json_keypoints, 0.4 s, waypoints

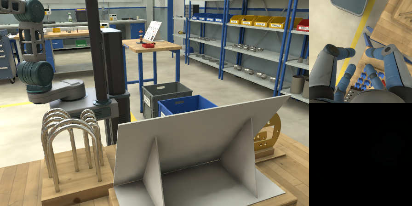R 394 256 322, 0 0 -100, 42 91 0, 40, tips 0 -30 158, 29 0 157, 0 29 157, -29 0 157. Base. Camera 169 1301 561, -38 -85 -37, -91 41 -2
{"arm": {"points": [394.0, 255.4, 442.1, 380.9, 228.4, 322.1, 406.4, 282.9, 322.2], "thumb": [0.0, -29.7, 157.8], "index": [29.4, 0.0, 157.4], "middle": [0.0, 29.4, 157.4], "ring": [-29.4, 0.0, 157.4]}, "base": [0.0, 0.0, 0.000]}

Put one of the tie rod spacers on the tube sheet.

{"arm": {"points": [392.5, 255.5, 442.9, 379.7, 228.6, 322.8, 405.1, 283.2, 323.0], "thumb": [0.0, -29.9, 157.5], "index": [30.1, 0.0, 156.7], "middle": [0.0, 30.1, 156.7], "ring": [-30.1, 0.0, 156.7]}, "base": [-98.1, 0.0, 0.000]}
